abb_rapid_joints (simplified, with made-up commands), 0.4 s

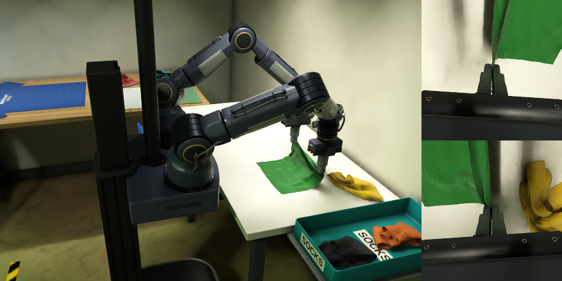R joints 5 63 27 74 -52 62 -49, 573 -98 877, 0 0 -100, 100 0 0, 2. L joints -24 60 -26 76 3 50 -82, 571 118 896, 1 0 -100, -100 0 -1, 2. Torso joints 566. Base. Camera -147 -1109 1568, 25 86 -44, 96 -28 1
T_ROB_R: MoveAbsJ [5.0,63.5,27.0,73.9,-52.0,61.6,-49.0], v10, fine, tool0;
T_ROB_R: g_MoveTo 2.2;
T_ROB_L: MoveAbsJ [-24.2,59.5,-26.3,76.2,3.2,49.7,-82.4], v10, fine, tool0;
T_ROB_L: g_MoveTo 1.8;
Set_torso [565.8];
Set_base [0.0,0.0,0.0];

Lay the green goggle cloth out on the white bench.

T_ROB_R: MoveAbsJ [5.4,60.1,26.7,81.5,-52.6,58.7,-45.3], v80, fine, tool0;
T_ROB_R: g_MoveTo 4.1;
T_ROB_L: MoveAbsJ [-29.5,54.1,-28.8,91.0,3.1,36.3,-81.3], v150, fine, tool0;
T_ROB_L: g_MoveTo 0.0;
Set_base [0.0,-0.2,0.0];
